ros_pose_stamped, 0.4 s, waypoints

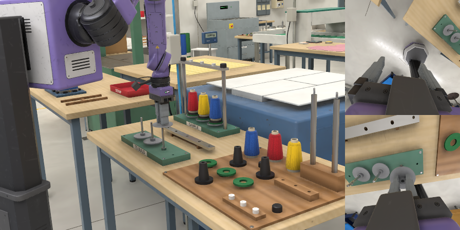R 421 -139 125, -1 0 -100, -42 -91 1, 19. L 361 331 363, 0 0 -100, 0 -100 0, 94. Base. Camera -784 -1088 534, 77 58 -25, 59 -81 -6
right_pose: {position: {x: 0.4207, y: -0.1389, z: 0.1253}, orientation: {x: 0.976, y: -0.218, z: -0.004, w: 0.002}}
right_gripper: {position: 0.0190}
left_pose: {position: {x: 0.3606, y: 0.3306, z: 0.3632}, orientation: {x: 1.000, y: 0.000, z: 0.000, w: 0.000}}
left_gripper: {position: 0.0940}
base: {forward: 0.0000, left: 0.0000, turn_left: 0.000}

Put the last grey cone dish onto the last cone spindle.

right_pose: {position: {x: 0.4215, y: -0.1348, z: 0.1240}, orientation: {x: 0.977, y: -0.215, z: -0.001, w: 0.002}}
right_gripper: {position: 0.0132}
left_pose: {position: {x: 0.3603, y: 0.3295, z: 0.3637}, orientation: {x: 1.000, y: 0.000, z: 0.000, w: 0.000}}
base: {forward: -0.0002, left: 0.0000, turn_left: 0.000}
